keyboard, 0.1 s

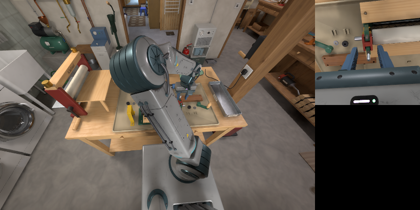R 158 525 437, -1 100 0, -100 -1 -7, 42. Base. Camera 741, 0 81 59, 100 0 0

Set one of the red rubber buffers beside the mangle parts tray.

> f9
